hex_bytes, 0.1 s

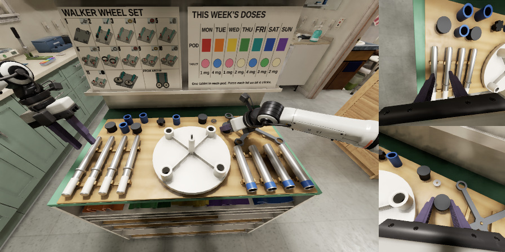R 186 460 470, -24 79 57, 92 0 39, 47. L -393 394 318, 26 96 -9, 94 -23 25, 44. Base. Head -3 44. Camera 493, 0 69 72, 100 0 0

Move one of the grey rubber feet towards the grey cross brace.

800800800800800800B3F8087C58318BC7FB872A78800800800800800
